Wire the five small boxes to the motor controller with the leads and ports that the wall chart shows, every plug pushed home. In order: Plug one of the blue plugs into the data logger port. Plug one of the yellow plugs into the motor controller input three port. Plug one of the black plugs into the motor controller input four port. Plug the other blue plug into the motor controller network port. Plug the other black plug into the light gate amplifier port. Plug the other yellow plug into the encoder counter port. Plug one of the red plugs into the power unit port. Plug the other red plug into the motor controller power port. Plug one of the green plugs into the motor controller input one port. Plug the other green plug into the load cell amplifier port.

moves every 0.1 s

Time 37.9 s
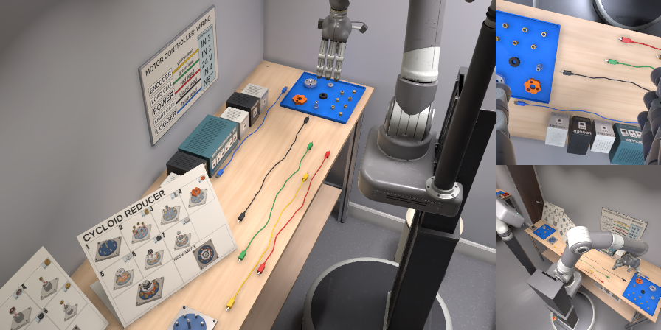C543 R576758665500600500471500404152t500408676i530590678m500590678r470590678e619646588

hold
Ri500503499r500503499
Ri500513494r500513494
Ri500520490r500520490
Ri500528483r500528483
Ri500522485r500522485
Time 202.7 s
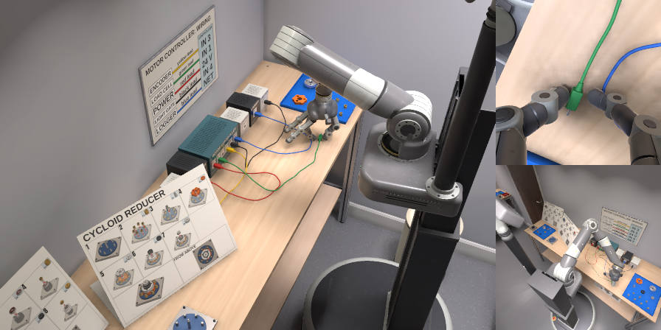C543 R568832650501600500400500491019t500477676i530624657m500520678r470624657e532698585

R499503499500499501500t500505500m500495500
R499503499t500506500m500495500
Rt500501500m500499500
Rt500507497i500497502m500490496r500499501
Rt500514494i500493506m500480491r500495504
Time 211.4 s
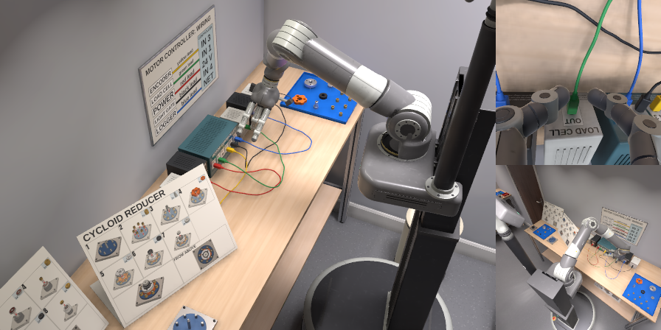C543 R508819653473596490468481407021t500477676i530625657m500521678r470623658e534692583

R531475485502499495500
R539474481503498492500t500496500m500504500e505478468
R542473478503497490500t500488500m500512500
R543473478503497489500t500483500m500518500
R543473479504497489500t500485500
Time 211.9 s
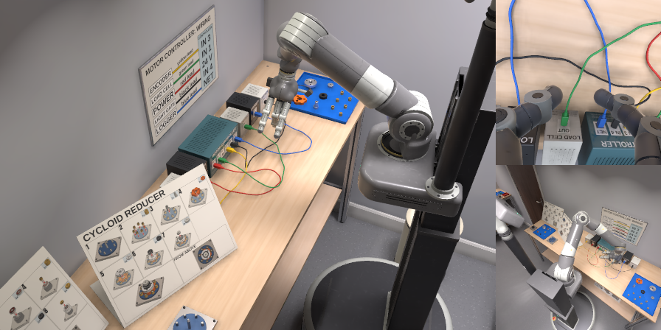C543 R527806644485599494470489405036t500469676i530625657m500529678r470624657e538679567

R542474479504498490500
R535478482503498491500
R526484487502498493500
R514492494
R505498499500500498500
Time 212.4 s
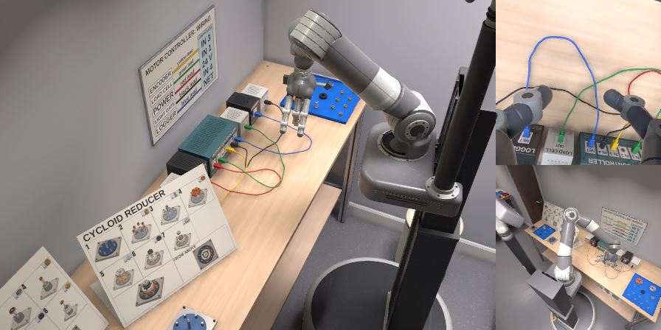C543 R546795635498600500473499404060t500457676i530625657m500541678r470625657e544671553

hold
hold
hold
hold
R500500500
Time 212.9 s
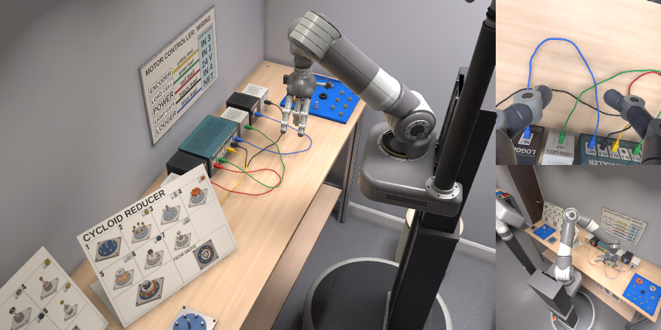C543 R546795635499600500473499404060t500457676i530625657m500541678r470625657e543671553

hold
hold
hold
hold
hold
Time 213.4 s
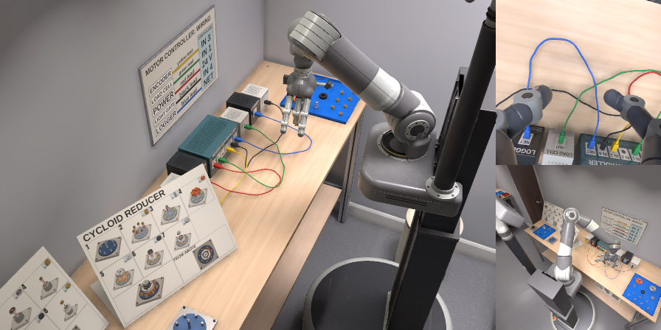C543 R546795635499600500473499404060t500457676i530625657m500541678r470625657e543671553

done
